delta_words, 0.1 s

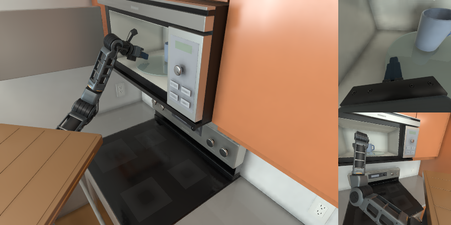R -118 381 1167, 58 48 66, 79 -11 -61, 0. Camera 944, 1 53 85, 100 -2 0

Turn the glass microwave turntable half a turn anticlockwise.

R left 14 down 4 near 37 cw 2 tipleft 2
